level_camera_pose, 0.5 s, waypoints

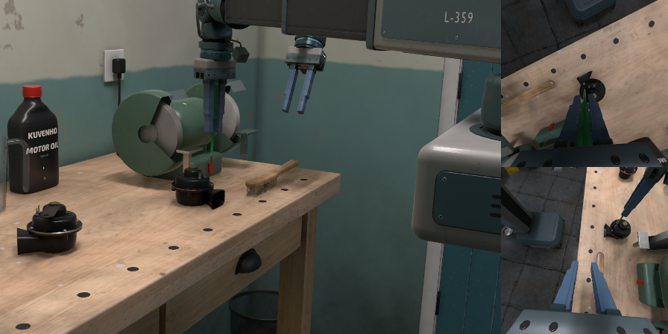R 103 211 1559, -21 87 -45, -90 1 44, 24. L -67 242 1452, -1 100 0, -71 -1 -70, 14. Camera 1289, 1 22 98, 100 -4 0
R526553640479587455410501544024 L483561613499600500429499430014

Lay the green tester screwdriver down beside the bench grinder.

L486560613499600508421504439005
